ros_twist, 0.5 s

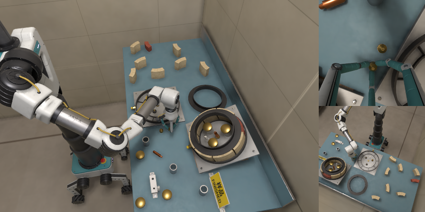R 592 -132 15, 0 0 -100, 10 99 0, 18, tips 0 -13 199, 15 9 199, -14 8 199. Base. Camera 448 -791 1086, 8 62 -78, 98 -18 -4

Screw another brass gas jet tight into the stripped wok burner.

twist: {linear: {x: 0.003, y: 0.032, z: 0.084}, angular: {x: 0.00, y: 0.00, z: 0.39}}
gripper: {position: 0.003}
thumb: {thumb_x: 0.000, thumb_y: 0.000, thumb_z: 0.000}
index: {index_x: 0.000, index_y: 0.000, index_z: 0.000}
middle: {middle_x: 0.000, middle_y: 0.000, middle_z: 0.000}
cmd_vel: {linear: {x: 0.000, y: 0.000}, angular: {z: 0.000}}
